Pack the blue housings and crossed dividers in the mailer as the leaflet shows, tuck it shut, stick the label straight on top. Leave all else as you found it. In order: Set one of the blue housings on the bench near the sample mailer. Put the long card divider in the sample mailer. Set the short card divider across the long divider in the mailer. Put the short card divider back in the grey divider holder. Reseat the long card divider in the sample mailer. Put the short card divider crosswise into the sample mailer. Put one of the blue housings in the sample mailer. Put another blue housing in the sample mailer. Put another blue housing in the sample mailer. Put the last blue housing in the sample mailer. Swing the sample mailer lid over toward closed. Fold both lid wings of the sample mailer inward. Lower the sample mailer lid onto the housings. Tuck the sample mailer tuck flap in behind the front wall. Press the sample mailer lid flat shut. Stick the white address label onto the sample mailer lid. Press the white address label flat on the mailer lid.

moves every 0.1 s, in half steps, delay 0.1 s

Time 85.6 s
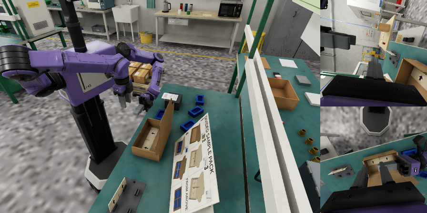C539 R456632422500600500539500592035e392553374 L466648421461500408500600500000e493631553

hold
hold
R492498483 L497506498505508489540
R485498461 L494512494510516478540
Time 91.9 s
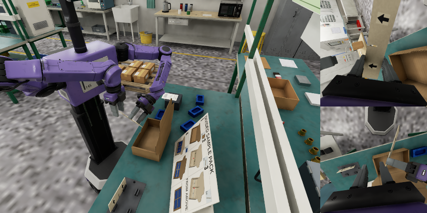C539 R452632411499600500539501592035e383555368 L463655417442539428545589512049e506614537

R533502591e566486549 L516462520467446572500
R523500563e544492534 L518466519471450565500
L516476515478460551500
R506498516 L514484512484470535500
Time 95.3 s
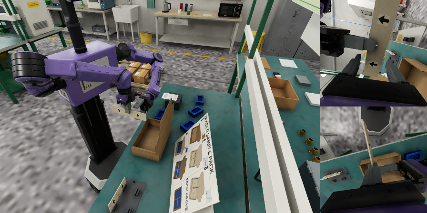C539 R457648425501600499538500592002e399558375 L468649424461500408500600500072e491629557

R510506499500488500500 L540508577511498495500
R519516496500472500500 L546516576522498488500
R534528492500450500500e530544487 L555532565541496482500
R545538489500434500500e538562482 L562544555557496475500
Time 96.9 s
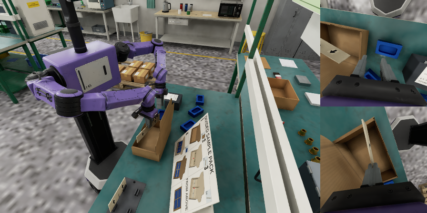C539 R486672419499600500411500546002e418595375 L501673469504598481531517594040e494609562

R525520495501462498500 L505504539534496484500e517504478
R514510497
hold
hold
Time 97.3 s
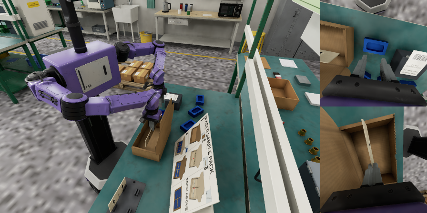C539 R489675418500600500405500531002e420599376 L501674474512599495530501595040e496609559

hold
hold
R500518500
R501536503497500501500
R501560503
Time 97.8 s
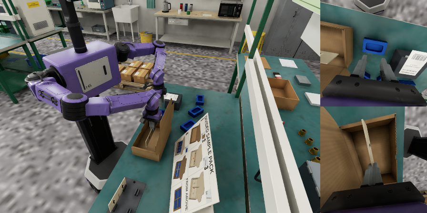C539 R489676418500600500405500531002e420599377 L501674474511599496530500595040e496609559

R501572503
R499580502500500500500e505546511
R500578500e502550508
R498564499e502540508
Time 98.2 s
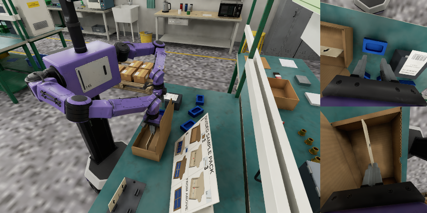C539 R489686419499600499405500531002e421605379 L501674474511599496530500595040e496609559

R500548500e502530508
R500534500
R499526502
hold
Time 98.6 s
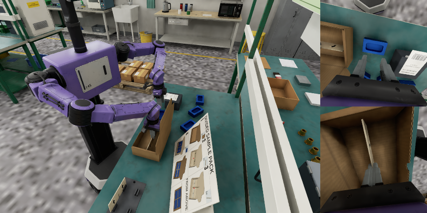C539 R489694419500600500405500531002e422609380 L501674474511599496530500595040e496609559

R500508500501500498520
hold
R500502500500500500500
R500500500500500500500
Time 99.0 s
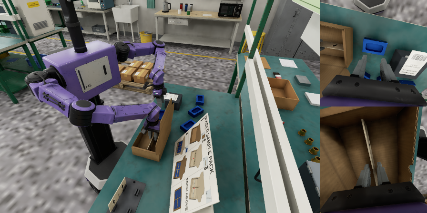C539 R489696419500600500405500531022e421610380 L501674474511599496530500595040e496609559

R500496500
R500478500
R498454499
R498426496e494456484
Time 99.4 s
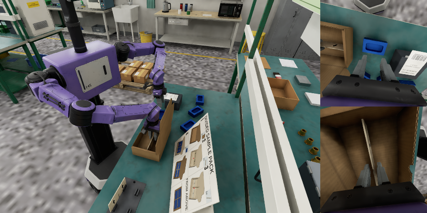C539 R489694419500600500405500531022e421608379 L501674474511599496530500595040e496609559

R493408488498500499513e486450474
R477412458497500501500
R460430423493500500500
R442456385491500499500e429460422
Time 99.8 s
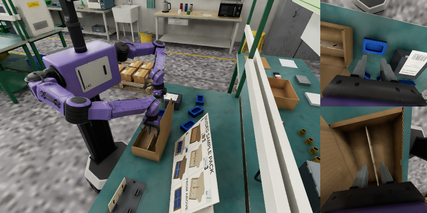C539 R488682416501600499405501531035e418601374 L501674474511599496530500595040e496609559

R428476359490500501500e411470414
R423490345491500499500e397480413
R420496339491500499500e391490418
R421498337491498499500e392496428
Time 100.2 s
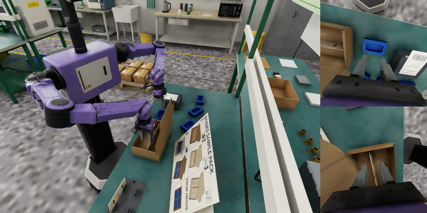C539 R478678396502600494405503531035e404597361 L501674474511599496530500595040e496610559

R421500337490498501500e386496436
R422500335e393500448
R424500337493500500500e390500456
R425502335491500499500e395508464
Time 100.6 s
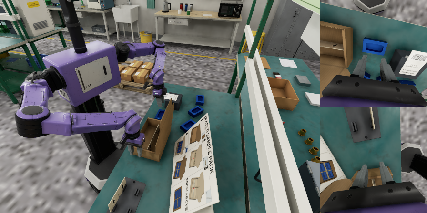C539 R467677372502599490405505530035e387596352 L501674474511599496530500595040e496609559

R424504339488500499500e399510471
R429506350488500499500
R437506367488500499500
R454504400491500499500
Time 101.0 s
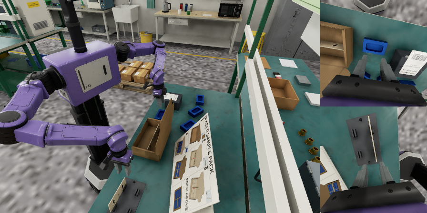C539 R456678348503599486405507529035e373598348 L501674474511599496530500595040e496609559

R468502429
R482502462496500499500
hold
R497500493
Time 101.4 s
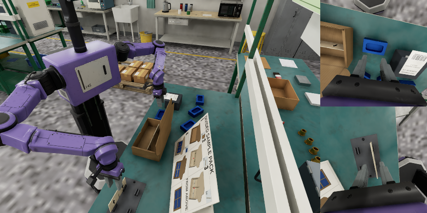C539 R451678337504598482405509529035e369598348 L501674474511599496530500595040e496609559

hold
hold
R498512489
R496524478
R494540470
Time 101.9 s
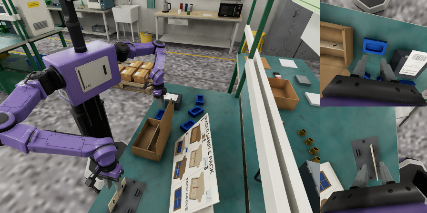C539 R451680335504598482405509529035e369598348 L501674474511599496530500595040e496609559

R495548468
R496552473e509528501
R497552479
R499544487
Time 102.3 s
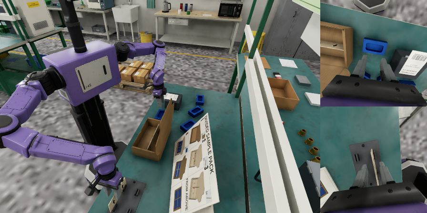C539 R450687331503598482405509529035e370602348 L501674474511599496530500595040e496609559

R500534493500500500500
R501522496
R501512498500500500485
hold
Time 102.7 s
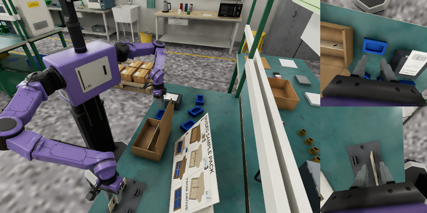C539 R450691330503598482405509529023e372604348 L501674474511599496530500595040e496609559

R500500500500500500477
hold
R500500500501500498500
hold
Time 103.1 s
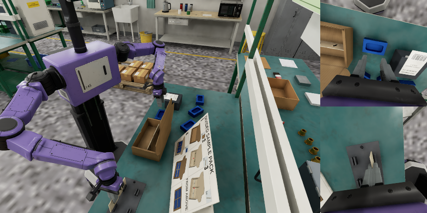C539 R450692330503598482405508529002e372604348 L501674474511599496530500595040e496609559

R500496500
R499480504500500500500
R500460507
R499436516500502500500
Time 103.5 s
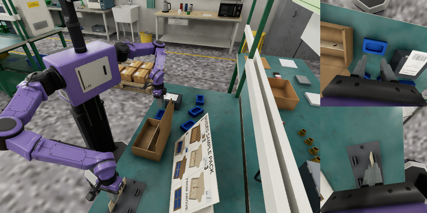C539 R450690330504598482405509529002e371603348 L501674474511599496530500595040e496609559

R501422524500506500500e482470498
R507422548501516498500e488468499
R516428573503528499500e506470502
R529442605506544499500
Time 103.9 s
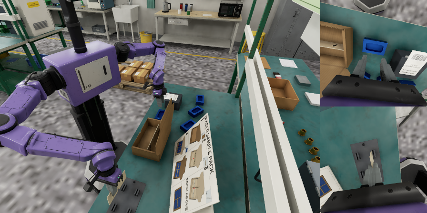C539 R450678336504598482407510535002e369598348 L501674474511599496530500595040e496609559

R540452632507558497500
R546464648508570496500
R549472657508576496500e584464522
R551478659511582495500e589468528
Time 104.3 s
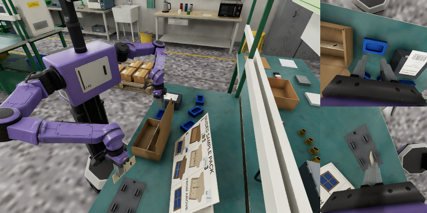C539 R457672356500599485423510563002e378592350 L501674474511599496530500595040e496609559

R552484660511586495500e597470535
R555490659512590493500e601474543
R558498659512592493500e603474551
R562504659510590492500e604480560
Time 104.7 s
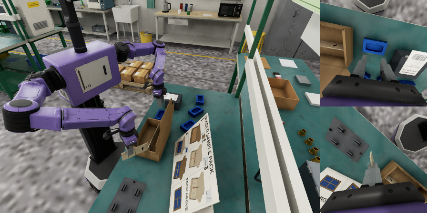C539 R465670380498600491459508591002e393588355 L501674474511599496530500595040e496609559

R565510656510588492500e603482569
R567516655510584492500e602492575
R566520650509578494500e599498582
R562522637509568494500e587506579
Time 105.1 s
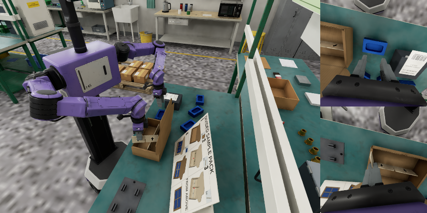C539 R475672403498600496502504600002e408586366 L501674474511599496530500595040e496609559

R556522619506558494500e572512572
R542518588506542494500e552508556
R530512560505528496500e534506539
Re519504522
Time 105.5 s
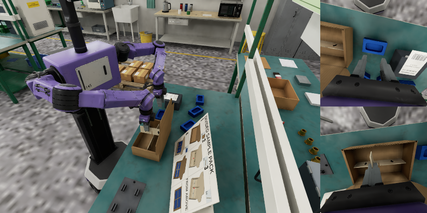C539 R482675419499600499527501596002e418587376 L501674474511599496530500595040e496609559

R507502514501508498500
R504500505501504498500
R502500501
hold
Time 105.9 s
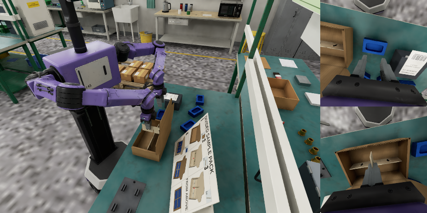C539 R483675421500600500531500595002e419587377 L501674474511599496530500595040e496609559

hold
R497514501
R494526501
R494538501
R496540499
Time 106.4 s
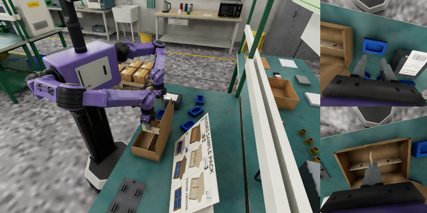C539 R483678421500600500531500595002e419588378 L501674474511599496530500595040e496609559

R498536499
R500528500
R500522500e503518499
R500518500
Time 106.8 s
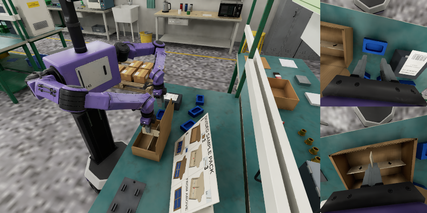C539 R482683421500600500531500595002e420591378 L501674474511599496530500595040e496609559

R500516500
R500516500
R498518499
R498518499
